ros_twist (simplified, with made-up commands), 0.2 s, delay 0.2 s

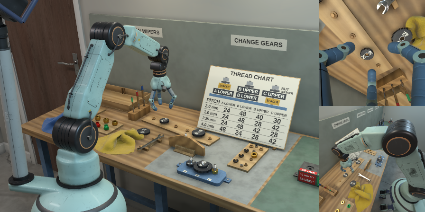R 509 -156 136, 0 0 -100, 5 100 0, 64, tips 0 -41 146, 34 20 146, -34 20 147. Base. Camera -1067 -644 863, 87 28 -40, 27 -96 -7

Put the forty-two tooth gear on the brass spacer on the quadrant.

twist: {linear: {x: -0.051, y: 0.123, z: -0.057}, angular: {x: 0.00, y: 0.00, z: 0.03}}
gripper: {position: 0.072}
thumb: {thumb_x: 0.000, thumb_y: 0.000, thumb_z: 0.000}
index: {index_x: 0.000, index_y: 0.000, index_z: 0.000}
middle: {middle_x: 0.000, middle_y: 0.000, middle_z: 0.000}
cmd_vel: {linear: {x: 0.000, y: 0.000}, angular: {z: 0.00}}
